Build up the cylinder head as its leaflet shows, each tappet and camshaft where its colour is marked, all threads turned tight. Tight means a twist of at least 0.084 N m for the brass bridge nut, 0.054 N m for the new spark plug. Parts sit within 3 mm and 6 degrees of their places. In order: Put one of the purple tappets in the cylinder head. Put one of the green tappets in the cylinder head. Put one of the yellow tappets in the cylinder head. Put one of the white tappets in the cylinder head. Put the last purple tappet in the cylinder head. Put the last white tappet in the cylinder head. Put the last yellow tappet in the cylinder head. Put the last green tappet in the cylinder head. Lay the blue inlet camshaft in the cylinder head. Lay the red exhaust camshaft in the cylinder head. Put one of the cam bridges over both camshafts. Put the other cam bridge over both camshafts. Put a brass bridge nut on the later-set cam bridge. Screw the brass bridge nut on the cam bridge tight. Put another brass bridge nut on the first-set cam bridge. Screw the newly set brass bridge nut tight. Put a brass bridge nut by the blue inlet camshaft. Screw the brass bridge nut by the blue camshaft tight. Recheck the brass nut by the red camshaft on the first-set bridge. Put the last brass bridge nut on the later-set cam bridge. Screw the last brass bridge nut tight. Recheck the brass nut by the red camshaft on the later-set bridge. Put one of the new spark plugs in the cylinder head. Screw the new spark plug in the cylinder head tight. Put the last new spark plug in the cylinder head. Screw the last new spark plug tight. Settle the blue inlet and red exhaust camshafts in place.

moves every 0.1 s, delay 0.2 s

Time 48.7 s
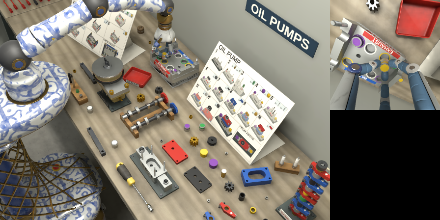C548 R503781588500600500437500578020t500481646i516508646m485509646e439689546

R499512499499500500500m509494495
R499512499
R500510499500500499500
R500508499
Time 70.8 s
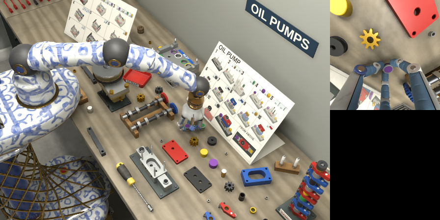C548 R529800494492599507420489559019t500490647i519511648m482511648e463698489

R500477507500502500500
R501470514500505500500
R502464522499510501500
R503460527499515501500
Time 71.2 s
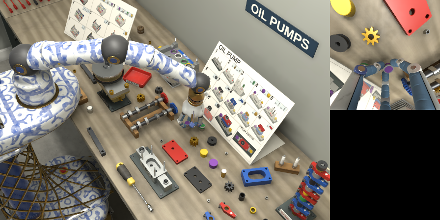C548 R529795495492599507421489560019t500490646i519512648m482511648e462693490

R503462527500514501500
R502468523500511501500
R502477517500507500500
R502485512500503500500
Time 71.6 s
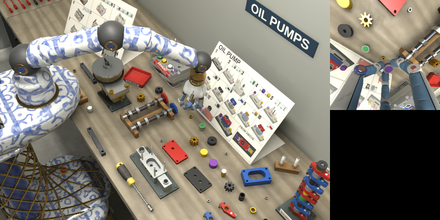C548 R530778506493599508433489574019t500490646i519512648m482511648e460685496

R501490507
R500495504
hold
hold
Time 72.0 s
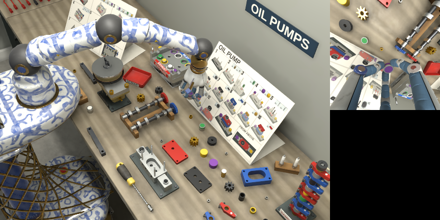C548 R531770512493599508438490578019t500490646i519512648m482511648e459682499

hold
B498503500
B494511500
B488520500
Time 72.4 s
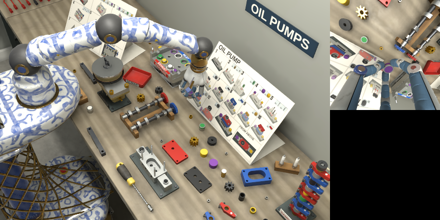C548 R531770512493599508438489578019t500490646i519512648m482511648e459682499

B485526500
B484528500
B486524500
B491515500
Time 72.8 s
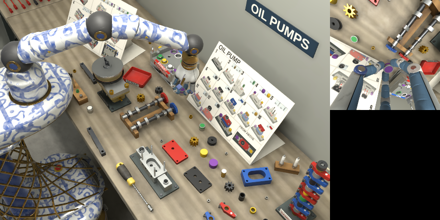C548 R521770517493599508438489578019t500490646i519512648m482511648e451682503

B497507500
B500510500
B501521500
B501534500
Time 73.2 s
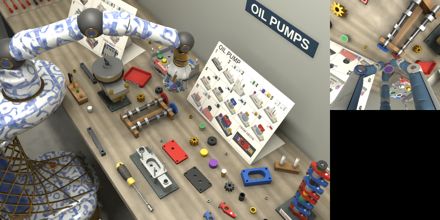C548 R515770520493599508438489578019t500490646i519512648m482511648e443682507

B500542500
B500547500
B500548499
B501545499
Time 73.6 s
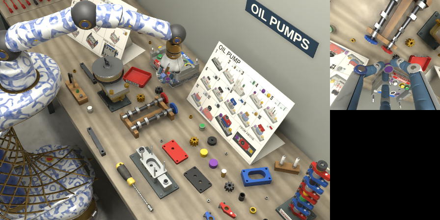C548 R506770533493599508438489578019t500490646i519512648m482511648e436682518

B501537500
B500526500
B500514500
B502506500
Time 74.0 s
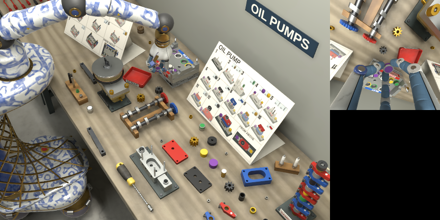C548 R496770549493599508438490578019t500490646i519512648m482511648e425682534

B507505500
B514509500
B522514500
B528518500
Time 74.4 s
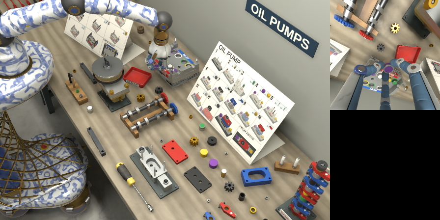C548 R496770552493599508438489578019t500490646i519512648m482511648e423682539

B533522500
B536524500
B538525500
B539525500
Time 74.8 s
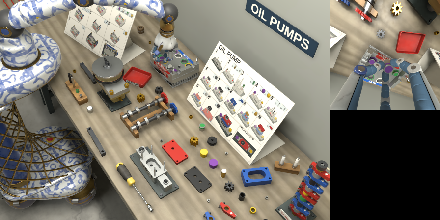C548 R502770567493599508438489578019t500490646i519512648m482511648e429682552

B537525499
B534523499
B531520500
B526517500
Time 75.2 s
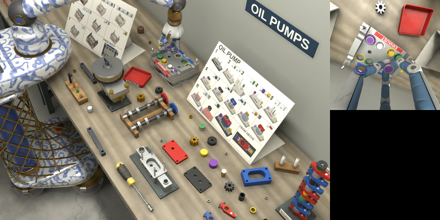C548 R510770585493599508438489578019t500490646i519512648m482511648e437682570

B519513500
B511507500
hold
hold
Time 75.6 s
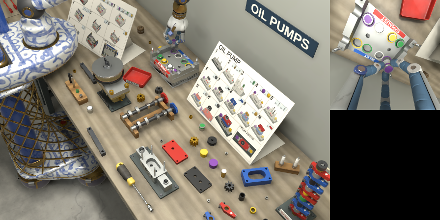C548 R515770597493599508438490578019t500490646i519512648m482511648e442682583

hold
hold
hold
hold
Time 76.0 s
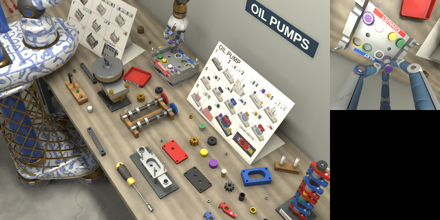C548 R515770597493599508438489578019t500490646i519512648m482511648e442682584

R500505506500502500500
R500510513500503500500
R501515515501505500500
R501517514501506500500
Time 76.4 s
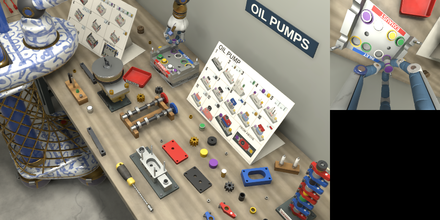C548 R515772599493599508440489579019t500490646i519512648m482511648e443682585

R500514508501504500500
R500508503500502500500
R500503500
hold
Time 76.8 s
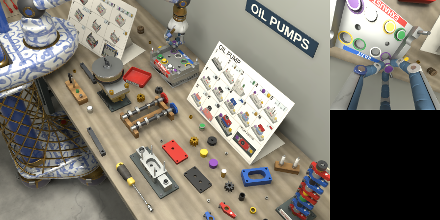C548 R515778604493599510445488583019t500490646i519512648m482511648e444686587

hold
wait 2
R499504499502500501500
R499509498503500502500
R500514498
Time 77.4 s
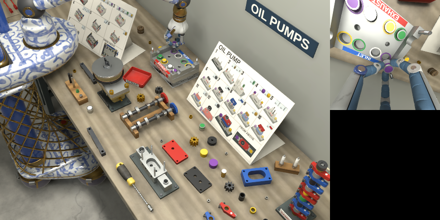C548 R515779604493599509446489583019t500490646i519512648m482511648e444686587

R501516500
R500515501
R500511500500500500500
R500508500
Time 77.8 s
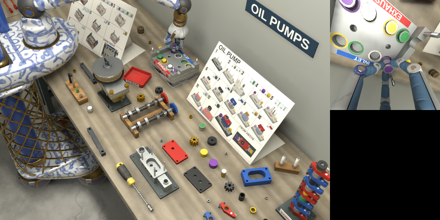C548 R515784603491599512446485583019t500490646i519512648m482511648e446691586

R500505500
R500502500
hold
hold
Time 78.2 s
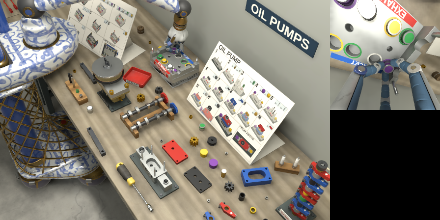C548 R515788603491599512446485583019t500490646i519512648m482511648e446693586

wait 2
Rt500493500i499500500m497502500
Rt500493499i499500500m496502500
Rm495503500
hold
Rt500501501m500501500
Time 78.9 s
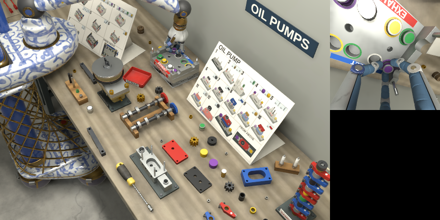C548 R515789603491599512446485583025t500485646i519512648m479513648e446693586

R500500500t500503501m502499500
Ri499499499m503498500
hold
hold
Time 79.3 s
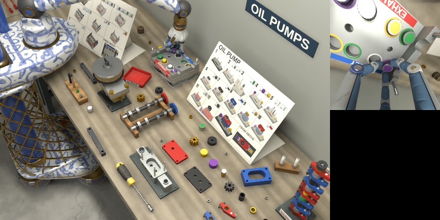C548 R515789603491599512446485583025t500485646i519512648m479514648e446693586

Rm502499500
hold
Ri499500500m503499500
R500499500i499501500m504499499
R500492500
R499484499i498501501m504499498
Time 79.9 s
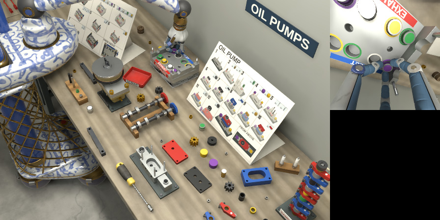C548 R515789603491599512446485583023t500486646i519511648m481512648e446693586

R496473497i499501500m501499499
R492464493500502500500i501500499m497500499
R481459484499505501500i503500499m495501500
R470459474499508501500i503500499
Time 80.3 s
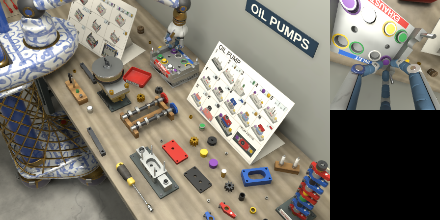C548 R514780602492599512446486583020t500486646i518513648m484511647e445688586

R464463467498511501500
R461468465497515502500
R459472464497518502500m499500500
R458474463497521502500i501500500
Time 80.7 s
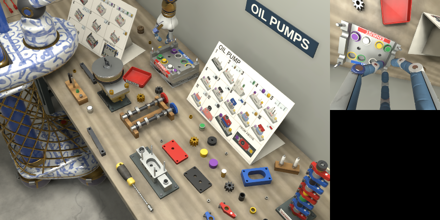C548 R501763590493599511459487590025t500486646i521512647m479512647e434667580

R458477462497523502500
R458479461497524502500
R457481461497526502500
R457483461496527502500
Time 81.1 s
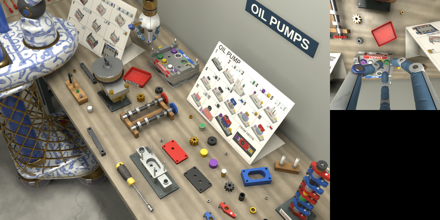C548 R482752574495600509491491599025t500486646i521512647m479512647e417650576

R457486461496527502500
R456488461497528502500
R456490460497527501500
R456493460497526501500
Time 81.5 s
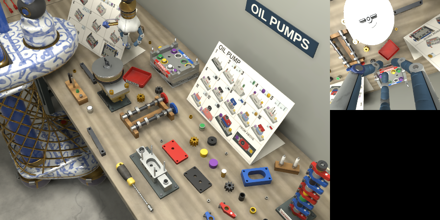C548 R463745557497600506531496595026t500486646i521512647m479512647e401640575

R455498459497526501500
R456504460498524500500
R457512460498522500500
R459520462498519500500
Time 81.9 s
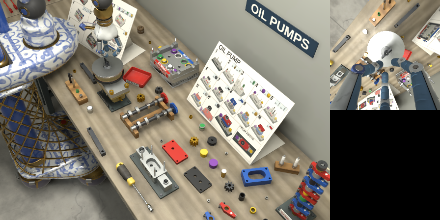C548 R443743539499600503566498575026t500486646i521512647m479512647e388635574

R465533468498516500500
R472544475498513500500
R482553483499509501500
R490557491499506501500
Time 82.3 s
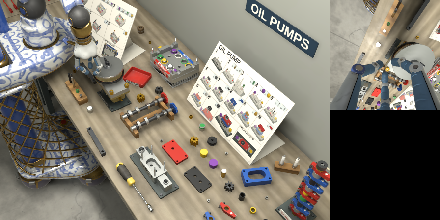C548 R426754524501600501584499554026t500486646i521512647m479512647e386635570

R496555496
R499548499
R501537500
R501526501
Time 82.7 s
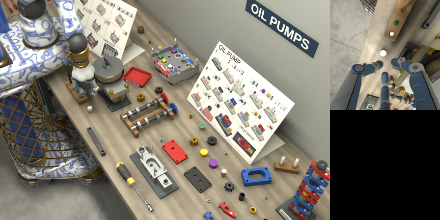C548 R422778520500600501588500548026t500486646i521512647m479512647e400644557

R500515501
R500507500
R500503500
hold
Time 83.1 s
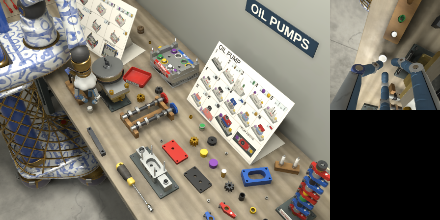C548 R422788520500600500588500548026t500486646i521512647m479512647e406651549

hold
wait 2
R500504499t500489500
R499508498t500486500i503502500m497502500
R499510498t500487500
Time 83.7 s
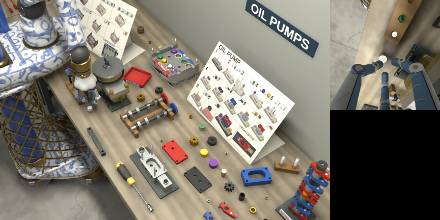C548 R422789520500600500588500548026t500486646i521512647m479512647e406651549

R499511498
R499511498
R499512498
R500512499
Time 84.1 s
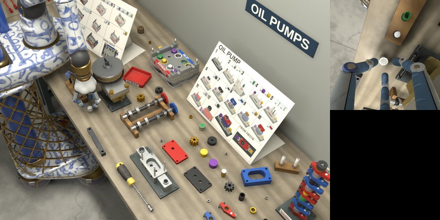C548 R422793520500600500588500548039t500473646i524514647m476514647e407654545

R500512500
R500509499
R500505500
R500502500
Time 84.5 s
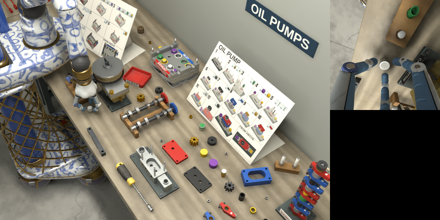C548 R422799519500600500588500548040t500472646i524514647m476514647e409658541

hold
hold
hold
hold
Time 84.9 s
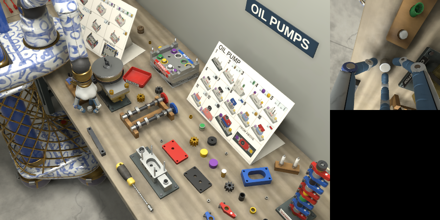C548 R421800519500600500588500548040t500472646i524514647m476514647e410659540

Rt500505500i495497500m505497500
hold
Ri495497500
Rt500505500i495497499m505497499
Rt500505500i495497499m505497499
Ri495497500m505497500
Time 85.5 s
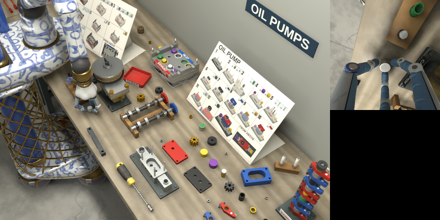C548 R421800519500600500588500548030t500477646i520512647m480511647e410659540

Rt500505500m504498500
Rt500503499i497498499m503498499
Rt500507497i491494495m509495495
Rt500512494i485491490m514491491
Rt500513494i484490490m515491491
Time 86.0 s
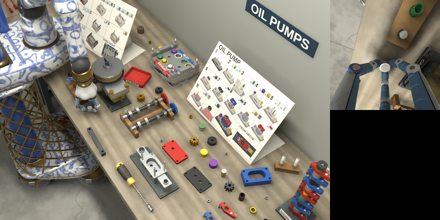C548 R421800519500600500588500548022t500481647i517510647m484509647e410659540

hold
Ri485491492
hold
hold
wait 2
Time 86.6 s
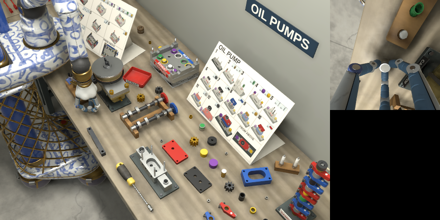C548 R421800519500600500588500548020t500481647i516509646m485508646e410659540

hold
R500492500
R500483500
R500473501
R500463500
R500452500
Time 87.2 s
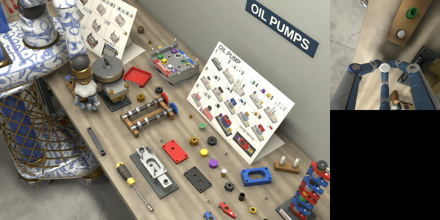C548 R421795519500600500588500548020t500481647i516509646m485508646e408656542

R499444500
R499441501
R502442501
R511446502
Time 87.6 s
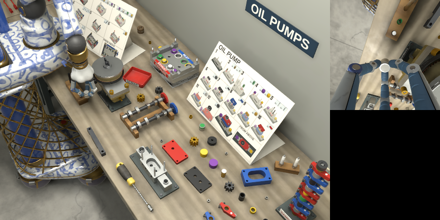C548 R421773519500600500588500548020t500481646i516509646m485508646e399644556

R521452505500501500500
R535463511500502501500
R547475516501503501500
R554486520501503500500
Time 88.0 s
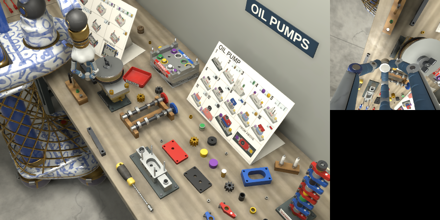C548 R428750521501600500588500547020t500481647i516509646m485508646e387636568

R554493524500504500500
R553499528500505500500
R552503529500505500500
R551506531500505500500
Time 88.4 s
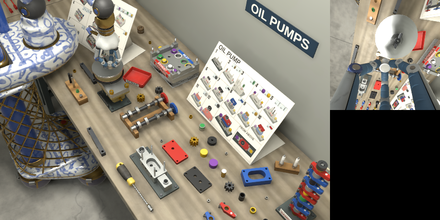C548 R451744530499600500591501542020t500481646i516509646m485508646e394637571

R548509533500505500500t500513494i486490492m514493492
R546511535500506500500
R546512536500506499500
R544514537500506499500
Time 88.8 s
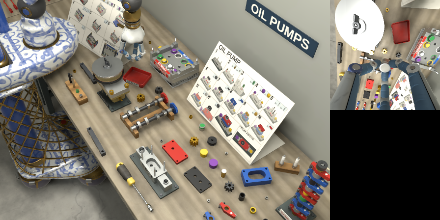C548 R473748545498600500594502534020t500481646i516509646m485509646e408644574

R541515539500506500500
R540517541500505500500e529526519
R539519542501505499500e528528520
R536521542500505499500
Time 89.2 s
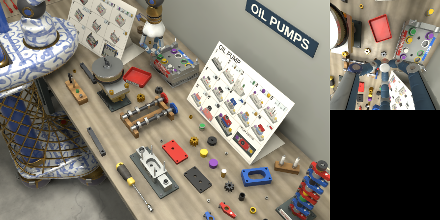C548 R493754562497600500597503526020t500481646i516509646m485509646e422653580

R533522542500504499500
R531525543500504499500
R528528542500503499500
R523529537500502499500
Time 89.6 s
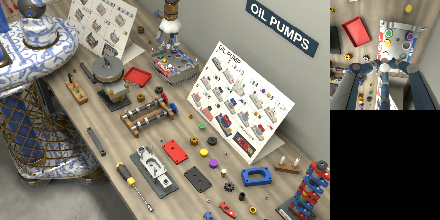C548 R508763581497600500598503519020t500481646i516509646m485509646e434667589

R517529530
R511526519501501499500
R506520509
R502513503
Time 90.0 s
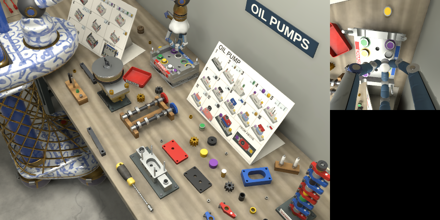C548 R518776596497600500599503516020t500481646i516509646m485509646e442683596

R500507501
hold
R500500500
hold
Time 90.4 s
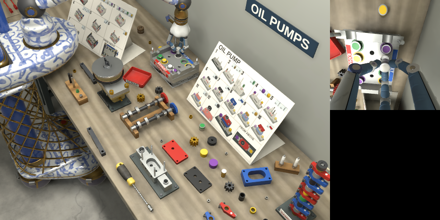C548 R518781598498600501599502515020t500481646i516509646m485509646e444688597

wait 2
R500504499t500513493i486491492m513492493
R500508499
R501511499500500501500
R500512499
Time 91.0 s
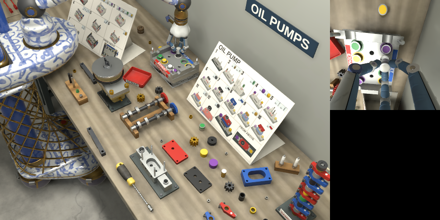C548 R518782598498600501599502515020t500481646i516509646m485509646e444689597

R500510499
R500507500
R500505500
R500503500
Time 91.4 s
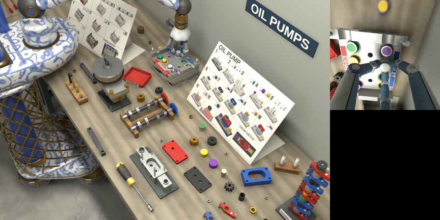C548 R519787597497600501599503515020t500482646i516509646m485509646e445693597

hold
R500500500
hold
hold
hold
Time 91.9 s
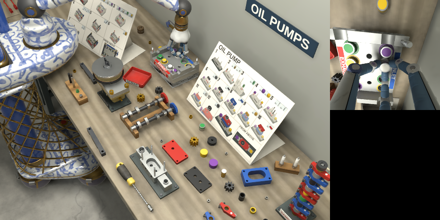C548 R519789597497600501599503515020t500481646i516509646m485509646e446694597

Rt500506497i493495496m507496496
Rt500501500i499500500m501500500
Rt500499500i501500500m499500500
Rt500498500i501501500m499501500
Ri502501500m498501500
Rt500498500m498501500
Rt500496500i504502500m495503500
